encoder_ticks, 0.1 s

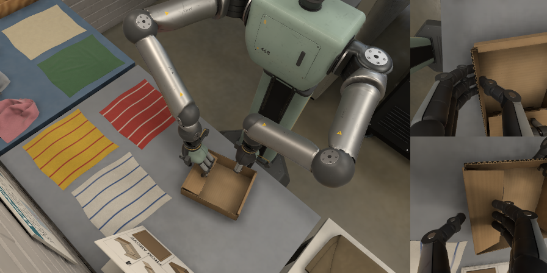R joints 96 22 -123 106 -49 1 68, 457 -53 68, -4 18 -98, -22 96 18, 50, tips 0 -34 145, 23 33 147, 0 33 147, -23 32 146. L joints 90 16 -122 123 -64 -19 14, 342 73 46, 5 1 -100, 100 0 5, 0, tips 0 8 143, 23 -11 147, 0 -6 146, -23 -2 144. Torso joints 787. Base. Camera 917 223 1202, -44 -25 -86, -61 78 8
3142,2300,649,3249,1490,2062,2825,50,0,-34,145,23,33,147,0,33,147,-23,32,146,3076,2227,660,3450,1325,1828,2205,0,0,8,143,23,-11,147,0,-6,146,-23,-2,144,787,0,0,2048

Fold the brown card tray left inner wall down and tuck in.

3143,2258,649,3233,1458,2058,2854,50,0,-35,145,23,33,147,0,34,147,-23,33,147,3068,2225,654,3446,1332,1822,2195,0,0,-18,127,23,8,138,0,10,138,-23,7,139,787,0,0,2048
